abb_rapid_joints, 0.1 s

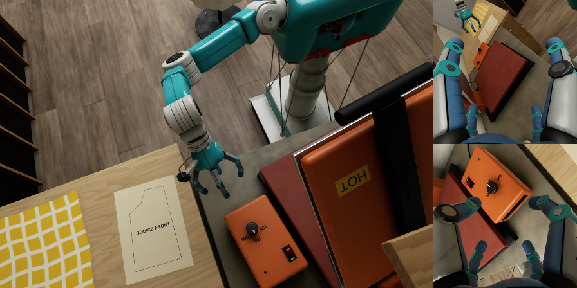R joints 41 85 1 78 -91 89 1, 508 -581 1081, 58 14 -80, -81 3 -58, 84, tips 0 -49 123, 49 0 123, 0 48 123, -49 0 123. L joints 88 46 -22 90 -61 85 -116, 425 73 1248, -6 -85 -52, -98 14 -12, 126, tips 0 73 123, 73 0 123, 0 -73 123, -73 0 123. Torso joints 360. Camera 731 -589 1838, -40 4 -92, 33 94 -11
T_ROB_R: MoveAbsJ [40.7,84.7,1.1,78.0,-91.1,89.5,1.0], vmax, fine, tool0;
T_ROB_R: g_MoveTo 83.9;
T_ROB_R: Set_thumb [0.0,-48.9,123.2];
T_ROB_R: Set_index [49.0,0.0,123.3];
T_ROB_R: Set_middle [0.0,48.4,123.5];
T_ROB_R: Set_ring [-49.0,0.0,123.2];
T_ROB_L: MoveAbsJ [88.0,46.5,-21.9,89.8,-60.7,85.5,-115.5], vmax, fine, tool0;
T_ROB_L: g_MoveTo 126.1;
T_ROB_L: Set_thumb [0.0,72.7,123.1];
T_ROB_L: Set_index [72.8,0.0,123.1];
T_ROB_L: Set_middle [0.0,-72.8,123.1];
T_ROB_L: Set_ring [-72.8,0.0,123.1];
Set_torso [359.8];

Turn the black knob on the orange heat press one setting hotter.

T_ROB_R: MoveAbsJ [38.3,85.2,3.5,78.1,-89.4,89.0,0.4], vmax, fine, tool0;
T_ROB_R: g_MoveTo 84.4;
T_ROB_R: Set_thumb [0.0,-49.1,123.2];
T_ROB_R: Set_index [49.3,0.0,123.3];
T_ROB_R: Set_middle [0.0,48.8,123.5];
T_ROB_R: Set_ring [-48.9,0.0,123.4];
T_ROB_L: MoveAbsJ [88.0,46.5,-21.9,89.9,-60.7,85.4,-115.5], vmax, fine, tool0;
